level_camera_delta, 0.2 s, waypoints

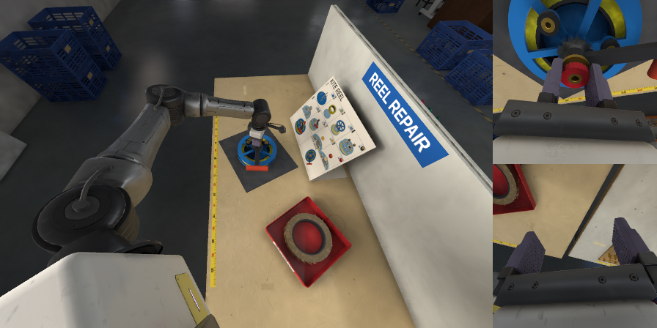R 398 378 -190, 0 100 0, 61 0 -79, 94. L 54 621 484, 0 100 0, -36 0 -93, 33. Head 52 60. Camera 739, 0 87 49, 100 0 0

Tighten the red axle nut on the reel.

L500500500500510500467 E499500
